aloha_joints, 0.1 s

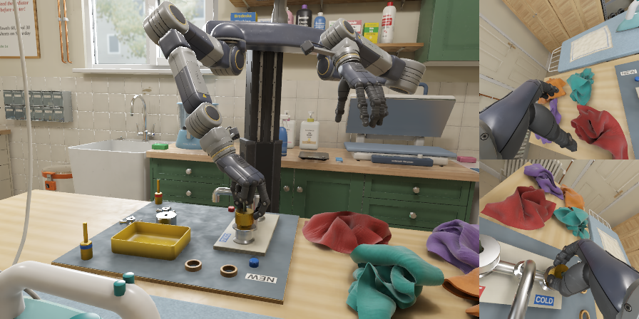R joints 45 98 -146 80 10 18 85, 517 -259 91, -1 2 -100, 70 71 0, 24, tips 22 29 123, 23 64 124, 6 73 125, -10 42 56, -22 42 51. L joints 10 82 -73 86 45 -93 68, 546 -14 310, 0 0 -100, -100 0 0, 96, tips 15 12 123, 21 -106 124, 4 -106 125, -13 -107 122, -28 -104 102. Torso joints 720. Base. Camera 1223 -492 352, -94 28 -18, 28 96 3
[0.176, 1.429, -1.277, 1.508, 0.786, -1.631, 1.179, 1.00, 0.015, 0.012, 0.123, 0.021, -0.106, 0.124, 0.004, -0.106, 0.125, -0.013, -0.107, 0.122, -0.028, -0.104, 0.102, 0.783, 1.708, -2.542, 1.391, 0.182, 0.311, 1.484, 0.25, 0.022, 0.029, 0.123, 0.023, 0.064, 0.124, 0.006, 0.073, 0.125, -0.010, 0.042, 0.056, -0.022, 0.042, 0.051, 0.720, 0.000, 0.000, 0.000]

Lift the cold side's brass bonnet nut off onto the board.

[0.173, 1.429, -1.278, 1.503, 0.786, -1.630, 1.178, 1.00, 0.015, 0.012, 0.123, 0.021, -0.106, 0.124, 0.004, -0.106, 0.125, -0.013, -0.107, 0.122, -0.028, -0.104, 0.102, 0.782, 1.716, -2.545, 1.371, 0.182, 0.319, 1.486, 0.10, 0.009, 0.037, 0.120, 0.023, 0.063, 0.124, 0.007, 0.064, 0.123, -0.010, 0.043, 0.056, -0.022, 0.042, 0.051, 0.720, 0.000, 0.000, 0.000]
